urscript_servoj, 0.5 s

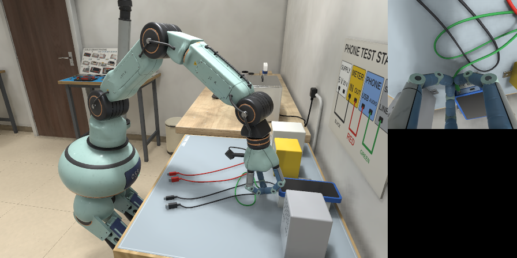R joints 24 36 78 11 48 -73, 564 -235 43, 18 0 -98, 72 68 14, 2, tips 0 -8 132, 9 6 133, -8 0 131. Torso joints 214. Base. Camera 511 -870 489, -21 90 -38, 97 22 -2
servoj([0.4173, 0.6249, 1.3569, 0.1971, 0.8377, -1.2752])
rq_move(251)
set_thumb([0.000, -0.008, 0.132])
set_index([0.009, 0.006, 0.133])
set_middle([-0.008, 0.000, 0.131])
set_torso([0.214])
set_base([0.000, 0.000, 0.0000])

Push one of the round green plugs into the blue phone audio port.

servoj([0.4238, 0.6043, 1.4031, 0.2471, 0.7617, -1.3223])
rq_move(255)
set_thumb([0.000, -0.001, 0.127])
set_index([-0.003, -0.001, 0.123])
set_middle([0.003, -0.001, 0.124])
set_base([0.000, 0.000, 0.0001])
